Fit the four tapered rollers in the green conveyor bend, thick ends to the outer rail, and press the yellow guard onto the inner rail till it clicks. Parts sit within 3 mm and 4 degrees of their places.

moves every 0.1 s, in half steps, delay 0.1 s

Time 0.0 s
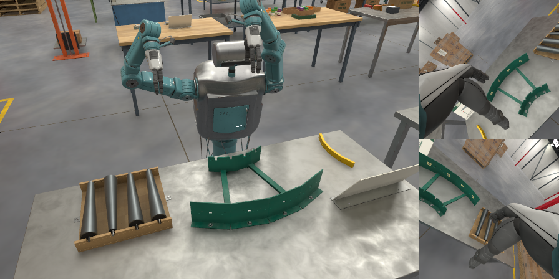C536 R446625519500600500515500401096t515488623i521606624m504606625e404634565 L537602512500600500485500599096t515512623i521394624m504394625e570608569

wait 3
R500502500e497498503 L500502500e512496494
Re494496507 Le521494490
Re492494508 Le521492488
Re492492508 L500502498e521492488
R500502498e492490510 Le521492490
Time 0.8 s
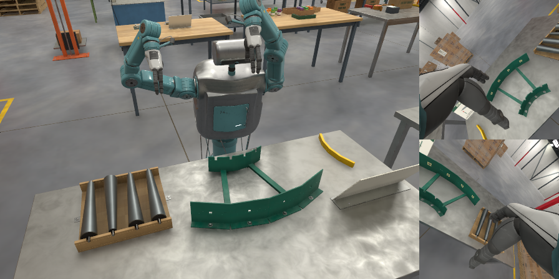C536 R446625519500600500515500401096t515488623i521606624m504606625e403633567 L537602512500600500485500599096t515512623i521394624m504394625e574606567

Re491490512 Le523490491
Re489488514 Le523488491
Re488486516 Le523486491
Re488484518 Le523486491
Re487482520 Le523486491
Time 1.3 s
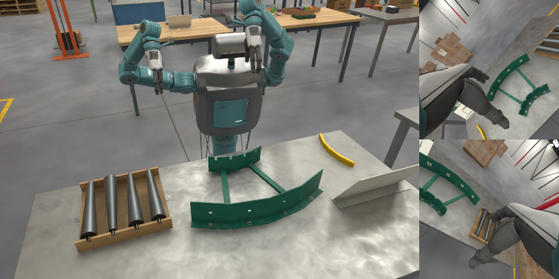C536 R446625519500600500515500401096t515488623i521606624m504606625e400629571 L537602512500600500485500599096t515512623i521394624m504394625e580603565

R500502498e487480520 Le522484493
Re487480520 L500502500e522482495
Re487478522 Le521482497
Re489478522 Le519484496
Re489478520 Le517484498
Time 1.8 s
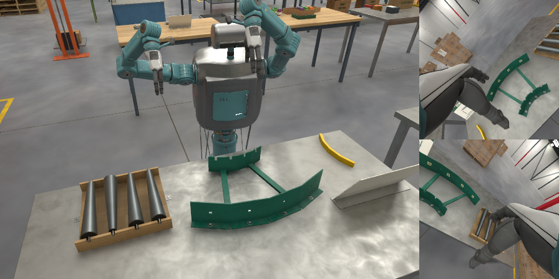C536 R446625519500600500515500401096t515488623i521606624m504606625e397623576 L537602512500600500485500599096t515512623i521394624m504394625e585598564

Re490478518 Le515484497
Re489476520 Le516482500
Re491474523 Le516480502
Re491476521 Le514482501
Re492476519 Le512484501
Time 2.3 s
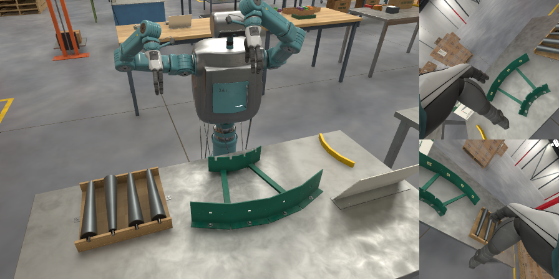C536 R446625519500600500515500401096t515488623i521606624m504606625e395617581 L537603512500600500485500599096t515512623i521394624m504394625e589593563

Re492474519 Le512482501
Re492472519 Le512482503
Re494472519 Le512482503
Re494474517 Le512484503
Re495474515 Le510482502
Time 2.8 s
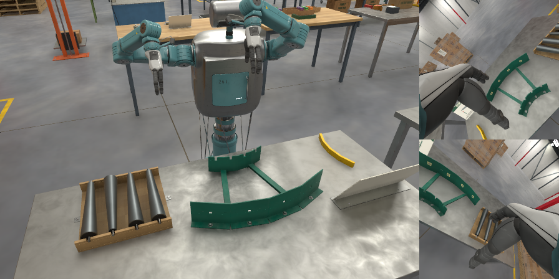C536 R446625519500600500515500401096t515488623i521606624m504606625e393610586 L537603512500600500485500599096t515512623i521394624m504394625e592589564

Re494470517 Le509480504
R500498502e495472515 L500500502e509482504
Re495474513 Le509484504
Re495474511 L500498500e507482504
Re495470513 Le507482504
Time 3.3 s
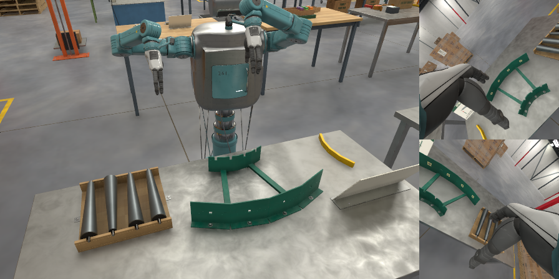C536 R446625519500600500515500401096t515488623i521606624m504606625e392602590 L537603512500600500485500599096t515512623i521394624m504394625e595584565

Re497468514 Le507480504
Re497470512 Le507480504
Re498474510 Le507484504
Re498478508 Le505486503
R500498500e499484506 Le504490501
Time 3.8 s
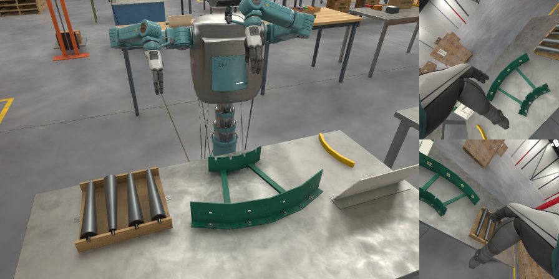C536 R446625519500600500515500401096t515488623i521606624m504606625e391595593 L537602512500600500485500599096t515512623i521394624m504394625e596579566

Re499486504 L500498500
hold
Re499492504 Le502494502
Re500492502 L500498500e502494502
hold
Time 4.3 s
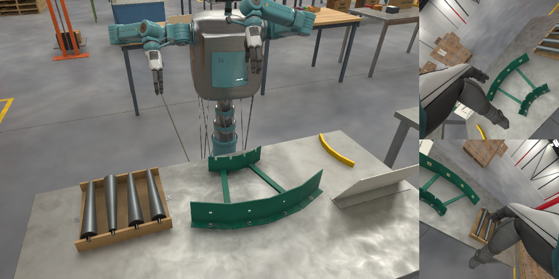C536 R446625519500600500515500401096t515488623i521606624m504606625e391592593 L537602512500600500485500599096t515512623i521394624m504394625e597578566

hold
hold
hold
B504497504
B512492513
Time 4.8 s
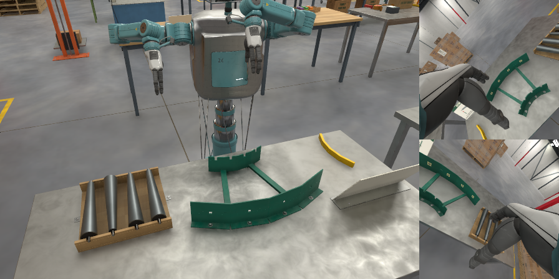C536 R446625519500600500515500401096t515488623i521606624m504606625e391592592 L537602512500600500485500599096t515512623i521394624m504394625e597578566

B522486523
B532480533
B540474541
B547470548
B552468552
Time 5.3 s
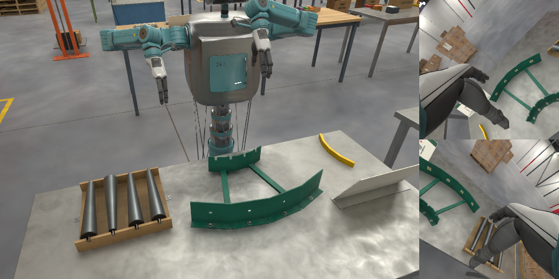C536 R454625490500600500528500404096t515488623i521606624m504606625e390592556 L546602496500600500472500596096t515512623i521394624m504394625e598578557

B554467555
B555467556
B554467555
B550469552
B544472547
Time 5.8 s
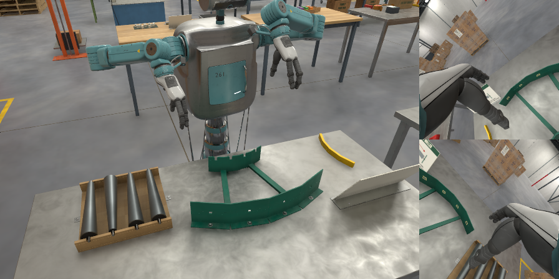C536 R475625447500600500547500412096t515488623i521606624m504606625e399592498 L563602471500600500453500588096t515512623i521394624m504394625e602578543

B538477539
B530482530
B520487521
B509493511
hold
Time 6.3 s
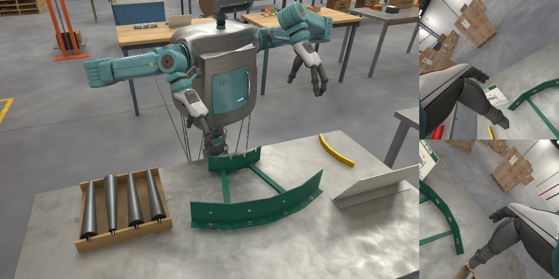C536 R489625427500600501556501417096t515488623i521606624m504606625e407592471 L574602461500600500444500583096t515512623i521394624m504394625e605578536

hold
hold
hold
hold
hold
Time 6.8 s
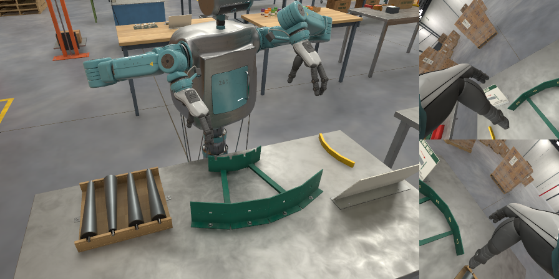C536 R489625428500600500556500417096t515488623i521606624m504606625e407592471 L574602462500600500444500583096t515512623i521394624m504394625e604578536

hold
hold
R500502498 L502502500m500501500
R495512497502494500500t500506501i500494501m500494500 L509510504500506500500t500494501i500506501m500506500
R489524495503486503500t500511501i500489501m500488500 L521522509500516500500t500489501i500511501m500512500
